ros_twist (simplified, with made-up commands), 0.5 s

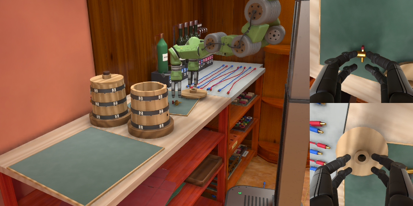R 472 -244 89, 1 0 -100, -8 100 0, 48, tips 18 -32 146, 18 31 147, -18 32 147, -18 -32 147. L 537 -64 67, -2 9 -100, 21 -97 -10, 18, tips 18 18 146, 18 -17 147, -18 -17 147, -18 17 147. Base. Camera 90 1605 643, 31 -89 -34, -95 -31 -5

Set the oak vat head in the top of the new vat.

right_twist: {linear: {x: 0.002, y: 0.002, z: -0.010}, angular: {x: 0.00, y: 0.00, z: 0.00}}
right_gripper: {position: 0.048}
right_thumb: {thumb_x: 0.000, thumb_y: 0.000, thumb_z: 0.000}
right_index: {index_x: 0.000, index_y: 0.000, index_z: 0.000}
right_middle: {middle_x: 0.000, middle_y: 0.000, middle_z: 0.000}
right_ring: {ring_x: 0.000, ring_y: 0.000, ring_z: 0.000}
left_twist: {linear: {x: 0.002, y: 0.002, z: -0.010}, angular: {x: -0.01, y: 0.01, z: 0.00}}
left_gripper: {position: 0.018}
left_thumb: {thumb_x: 0.000, thumb_y: 0.000, thumb_z: 0.000}
left_index: {index_x: 0.000, index_y: 0.000, index_z: 0.000}
left_middle: {middle_x: 0.000, middle_y: 0.000, middle_z: 0.000}
left_ring: {ring_x: 0.000, ring_y: 0.000, ring_z: 0.000}
cmd_vel: {linear: {x: 0.000, y: 0.000}, angular: {z: 0.000}}
